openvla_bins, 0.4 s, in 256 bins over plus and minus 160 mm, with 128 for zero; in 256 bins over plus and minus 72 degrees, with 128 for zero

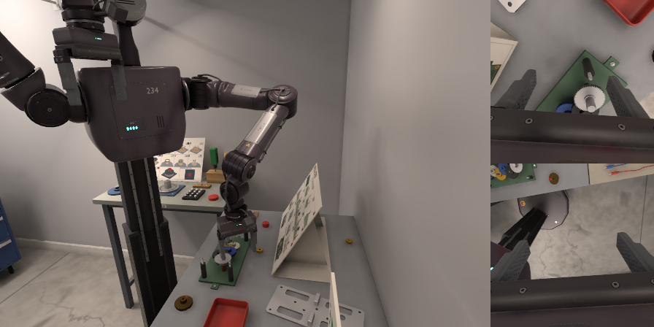R -298 -137 545, 5 95 30, -29 30 -91, 110. L -21 272 823, 5 95 30, -94 15 -31, 89. Base. Camera 622, -5 -95 -30

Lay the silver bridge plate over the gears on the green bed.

128 128 128 128 128 128 255 166 142 98 127 102 120 255 128 128 128
